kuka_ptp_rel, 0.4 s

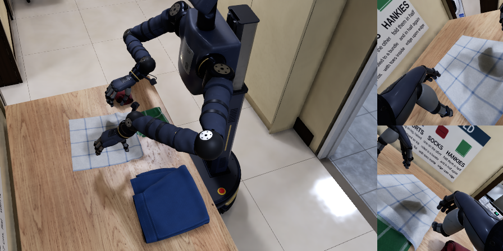R joints 44 34 -79 137 -5 -87 75, 425 -27 877, 35 14 -93, 90 21 37, 35, tips 15 22 124, 21 71 126, 4 72 125, -12 72 122, -28 74 110. L joints 98 66 -115 122 57 -46 50, 486 228 883, -3 -2 -100, -93 36 2, 90, tips 15 6 124, 21 -99 126, 4 -100 125, -13 -99 122, -28 -100 105. Torso joints 654. Base. Camera 552 1165 2046, -25 -62 -74, -95 31 6

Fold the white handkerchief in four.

R: PTP_REL {A1 1.67, A2 -1.20, A3 2.11, A4 -1.24, A5 5.35, A6 -1.39, A7 -1.09}
R: GRIP(44.6)
R: SET_thumb({thumb_x 0.0, thumb_y -8.1, thumb_z 0.0})
R: SET_index({index_x 0.0, index_y 8.1, index_z 0.0})
R: SET_middle({middle_x 0.0, middle_y 8.0, middle_z 0.0})
R: SET_ring({ring_x 0.5, ring_y 8.3, ring_z 0.3})
R: SET_little({little_x -0.1, little_y 8.0, little_z 0.0})
L: PTP_REL {A1 -0.34, A2 -0.59, A3 0.28, A4 -0.09, A5 -0.87, A6 -0.63, A7 1.84}
L: GRIP(89.5)
